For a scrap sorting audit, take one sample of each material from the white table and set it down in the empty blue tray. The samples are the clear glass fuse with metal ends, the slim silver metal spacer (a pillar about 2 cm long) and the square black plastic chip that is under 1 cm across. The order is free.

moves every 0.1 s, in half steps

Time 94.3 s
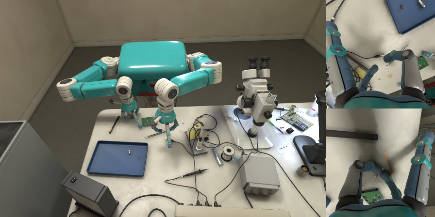C545 R451689428500600500582500558002t500492610i594500611m500507610r407500611e380646438 L496665383494599487402492482021t500517611i597500608m500483611r404500608e551627439

R500488502t500504498i496500503m500495497r504500503
R500476502t500503499i495500504m500496498r504500503
R500468502i495500504r502500502
R500466502i495500504
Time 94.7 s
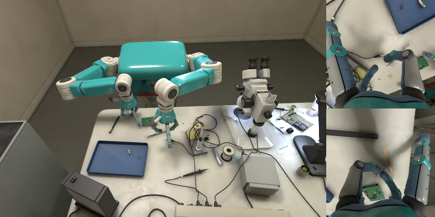C545 R451684428500600500582500558001t500492610i589500614m500507611r413500616e381644438 L496665383494599487402492482021t500517611i597500608m500483611r404500608e551627439

R500470502t500503498r499500500
R500480502
hold
hold
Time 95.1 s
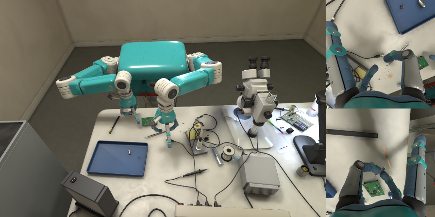C545 R451681428500600500582500558001t500492610i586500617m500507611r414500617e381642438 L496665383494599487402492482021t500517611i597500608m500483611r404500608e551627439

R500484498
R501472496i501500499
R498464486t500502499i502500499m500497498
R496462471i502500498r497500498e503472505
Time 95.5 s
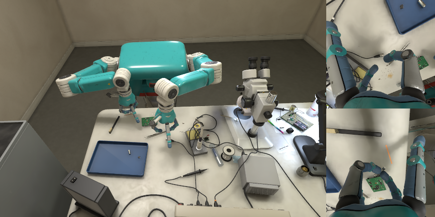C545 R451676426500600500582500558001t500492611i586500617m500507611r414500617e382640438 L496664383494599487402492482021t500517611i597500608m500483611r404500608e551627439

R492470448500498500500i504500497e505466509
R488478430498492500500r496500497
R485490413500484500500i500500499m500498499
R484494407500476500500i499500500r497500498
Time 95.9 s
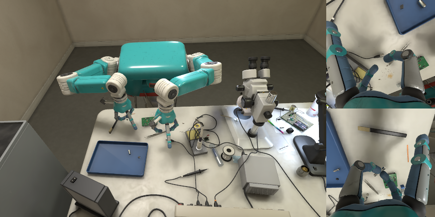C545 R448672409500600501576499565001t500492611i588500615m500507611r412500615e384637438 L496665383494599487402492482021t500517611i597500608m500483611r404500608e551627439

R484498405498472500500t500501499
R482500402498472500500
R484500403498472500500e547502485
R484498403498472500500t500502499r499500499e559494486
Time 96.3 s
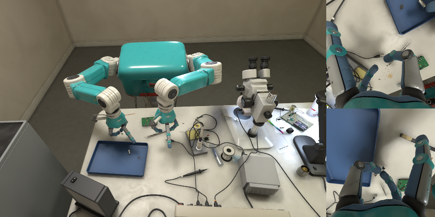C545 R445672387501600501561499579001t500492611i587500615m500507611r409500614e392639435 L496665383494599487402492482021t500517611i597500608m500483611r404500608e551627439

R486502407498476500500
R486508415498482502500
R488528431498488502500r501500500
R493542450
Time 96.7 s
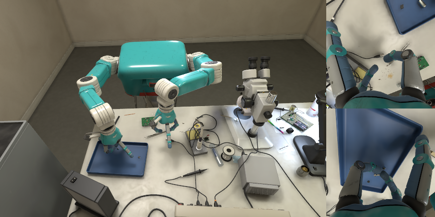C545 R442677370500600501551499586001t500493611i587500615m500507611r410500613e408639433 L496665383494599487402492482021t500517611i597500608m500483611r404500608e551626439

R496548471r502500502
R500544488
R499534496
R500522500i501500500r500500499
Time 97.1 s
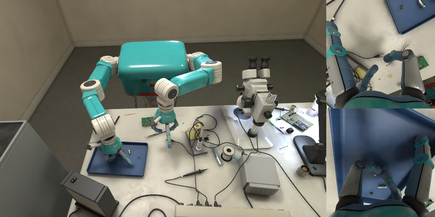C545 R441686367500600500551500586001t500493611i587500615m500507611r411500615e411645431 L496665383494599487402492482021t500517611i597500608m500483611r404500608e551626439

Rr498500498
R500500502
hold
hold
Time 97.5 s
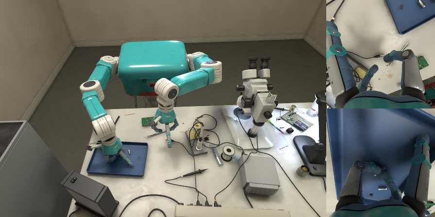C545 R441687367500600500551500586001t500493611i589500614m500507611r412500615e410645431 L496664383494599487402492482021t500517611i597500608m500483611r404500608e551626439

R500500502t500501499i500500499r498500498
R500502502i500500499m500499500r499500499
Rt500499500i500500501m500501500r499500500
R500498502t500498500m500502500
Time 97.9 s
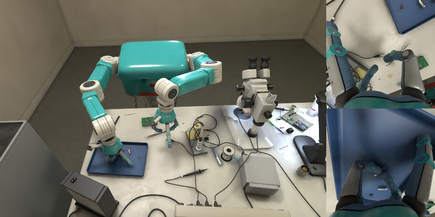C545 R441687367500600500551500586001t500492611i590500614m500507611r411500615e410646431 L496664383494599487402492482021t500517611i597500608m500483611r404500608e551626439

R500486502t500496500i498500502m500504500
R500470502t500495500i499500501m500505500r499500499
R499452506t500492500i503500498m500509500r497500498
R498440512i506500496r495500496
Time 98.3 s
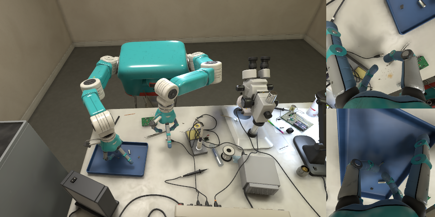C545 R441680368500600500551500586014t500486611i590500614m500513611r409500613e412643432 L496665383494599487402492482021t500517611i597500608m500483611r404500608e551626439

R489434531500504500500i506500495r495500496
R480434552500510500500i504500496r496500496
R470444568500516500500i503500497e402472518
R468456578500522500500r497500497e403464530
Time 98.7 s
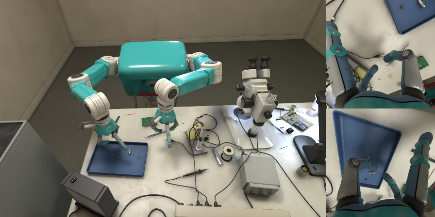C545 R436668379500600500559501581021t500483611i592500612m500517611r407500612e398637434 L496665383494599487402492482021t500517611i597500608m500483611r404500608e551627439

R471464575500522500500r498500498e419470530
R474468563500518498500r498500498e437474529
R480474550502514498500e455472528
R486484538502510500500r496500496e471480520
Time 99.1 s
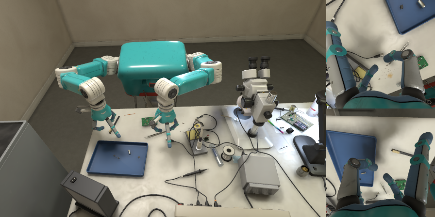C545 R431662392500600500569500573021t500483611i593500612m500517611r409500613e383630441 L496664383494599487402492482021t500517611i597500608m500483611r404500608e551627439

R493490521
hold
hold
hold
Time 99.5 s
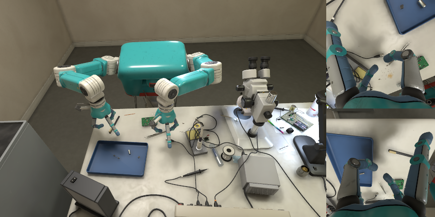C545 R430662394500600500570500572021t500483611i593500612m500517611r408500612e381629442 L496665383494599487402492482021t500517611i597500608m500483611r404500608e551627439

R501498518
R503498537
R503496551
R503496559
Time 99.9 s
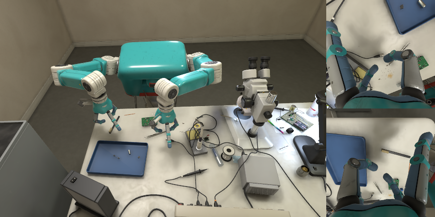C545 R431662402500600500570500572021t500483611i593500612m500517611r408500612e377629444 L496664383494599487402492482021t500517611i597500608m500483611r404500608e551627439

R503496561
R501496559e472490522
R501498549
R501496536
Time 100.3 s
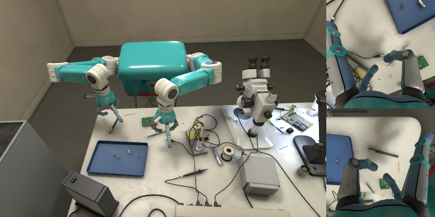C545 R431662413500600500570500572021t500483611i593500612m500517611r408500612e372627449 L496665383494599487402492482021t500517611i597500608m500483611r404500608e551627439

R501496520
hold
hold
hold
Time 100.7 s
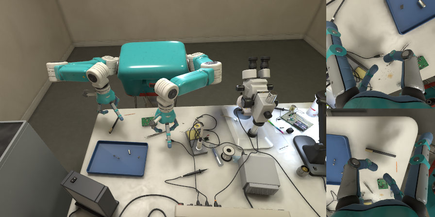C545 R431662415500600500570500572021t500483611i593500612m500517611r408500612e371627449 L496665383494599487402492482021t500517611i597500608m500483611r404500608e551627439

hold
hold
hold
hold
hold
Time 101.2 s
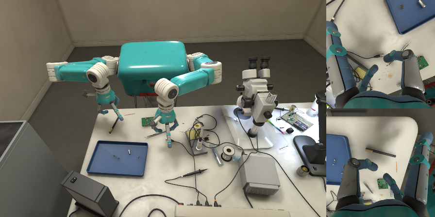C545 R431662415500600500570500572021t500483611i593500612m500517611r408500612e371627449 L496665383494599487402492482021t500517611i597500608m500483611r404500608e551627439

hold
hold
hold
hold
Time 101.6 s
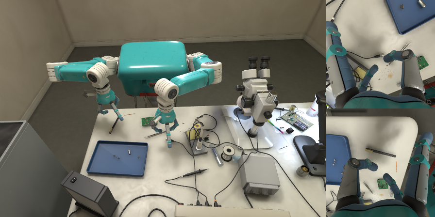C545 R431662415500600500570500572021t500483611i593500612m500517611r408500612e371627449 L496665383494599487402492482021t500517611i597500608m500483611r404500608e551627439

hold
hold
hold
hold
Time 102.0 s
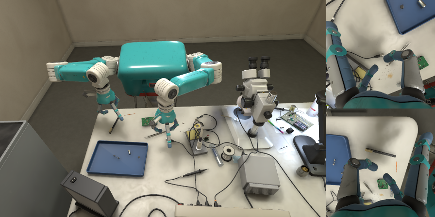C545 R431662415500600500570500572021t500483611i593500612m500517611r408500612e371627449 L496665383494599487402492482021t500517611i597500608m500483611r404500608e551627439

done
